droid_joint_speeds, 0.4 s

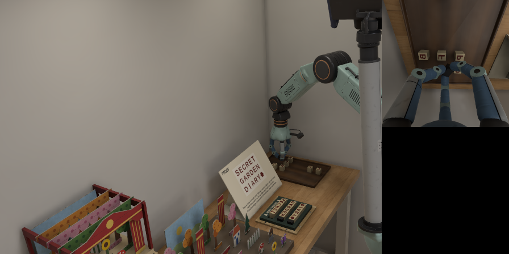R joints -6 48 78 -1 47 -85, 583 59 57, 0 1 -100, -2 100 1, 14, tips 0 -8 146, 17 9 147, -15 8 147. Torso joints 287. Base. Camera -822 1017 943, 86 -33 -39, -40 -91 -10

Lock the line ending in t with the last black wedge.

[-0.25, -0.43, 0.90, -0.08, -0.46, 1.66, 1.00, 0.000, 0.004, -0.001, -0.002, 0.000, -0.003, 0.003, 0.001, -0.003, 0.000, 0.000, 0.000, 0.000]
